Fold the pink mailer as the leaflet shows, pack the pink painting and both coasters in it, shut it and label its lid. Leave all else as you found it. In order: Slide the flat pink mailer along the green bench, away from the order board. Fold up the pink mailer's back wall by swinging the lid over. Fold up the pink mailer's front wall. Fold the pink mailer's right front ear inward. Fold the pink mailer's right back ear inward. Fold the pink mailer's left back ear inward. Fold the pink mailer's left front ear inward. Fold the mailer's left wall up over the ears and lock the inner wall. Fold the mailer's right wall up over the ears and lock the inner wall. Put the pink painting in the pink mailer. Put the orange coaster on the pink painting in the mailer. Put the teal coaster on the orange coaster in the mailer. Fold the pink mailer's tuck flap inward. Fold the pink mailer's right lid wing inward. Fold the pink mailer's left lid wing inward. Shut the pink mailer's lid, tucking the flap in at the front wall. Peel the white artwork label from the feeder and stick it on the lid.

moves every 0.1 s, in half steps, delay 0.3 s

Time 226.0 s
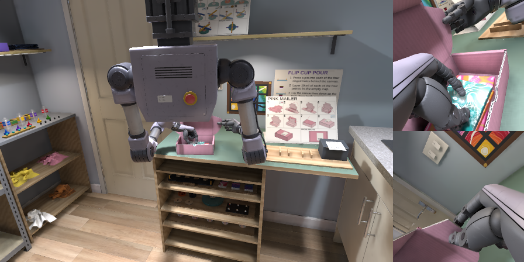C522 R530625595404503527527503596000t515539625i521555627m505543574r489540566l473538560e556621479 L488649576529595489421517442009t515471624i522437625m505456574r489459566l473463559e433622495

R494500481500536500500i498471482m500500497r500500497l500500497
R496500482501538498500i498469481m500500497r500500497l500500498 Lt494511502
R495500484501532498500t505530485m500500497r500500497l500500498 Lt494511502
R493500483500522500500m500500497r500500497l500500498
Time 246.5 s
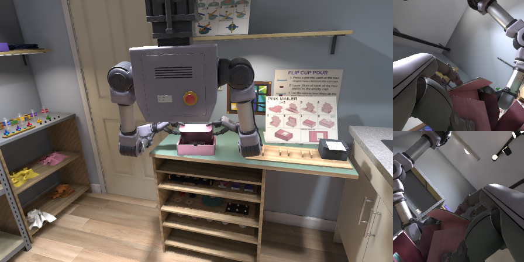C522 R516626572411538524456413477041t513508625i524584626m505543569r489540561l473537556e554619494 L471626576592539508461587530038t514489624i524416626m505457572r489460564l473462558e417620506

R500502500500500500500t502501500i500500499m500500502r500500502l500500501 Lt502505500i500498500m500500502r500500502l500501502
R500502500t502501500m500500503l500500502 Lt502505500
Rt502500500m500500503r500499502 Lt503506500
Ri500499500r500499502l500500502
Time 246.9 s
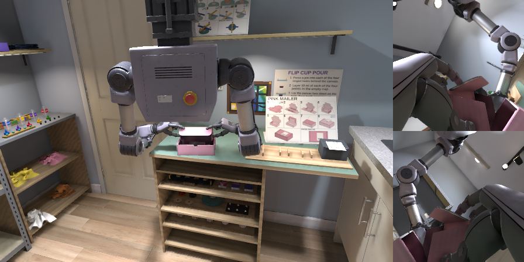C522 R515629570411539522455417467043t513506624i524585626m505544568r488541560l473538555e555619496 L471629574592540506461583540041t513491624i524414626m505457573r489460564l473462558e417619507

Rm500500502 Lt502506500
Rr500500502
hold
Rm500500501l500500501
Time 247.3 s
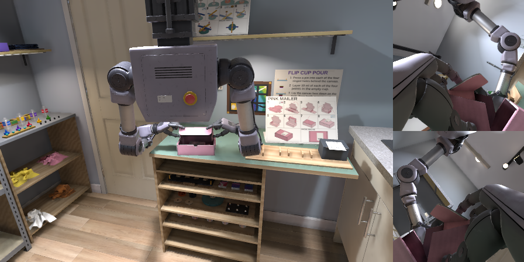C522 R515629570411540522455417468044t513506624i524587625m505544571r489540563l473538557e555619495 L471629574592540506461583540044t515494624i524412626m505457574r489460566l473463560e417619507

L499498497502496501500t501508499i500496500
L492492489506484506500t501509499
Rt502500500i500499500 L487488482510472507500t501508499
L485484478510468507500t501503500
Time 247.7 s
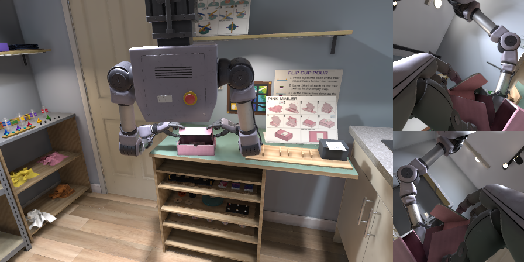C522 R516629570411540522455417468045t513506624i524587625m505543572r489540564l473538558e555619495 L471629574591540507461583540046t515495625i524412626m505457574r489460566l473463560e417619507

L488482480509470509500t499497501
L491484488501478510500t499496501
L494488499493484512500
Rr500500501 L497492510484492516500t500498500
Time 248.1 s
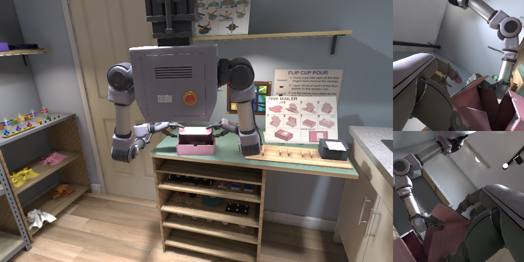C522 R516629570411540522455417468045t513506624i524588625m505544573r489540564l473538558e555619496 L469626571586544527449578536056t516503624i525409626m505457574r489460566l473463560e412621495

L500496516476498519500
Rm500500501 L504498523472502519500
L504498523472504519500
L505498521472504519500
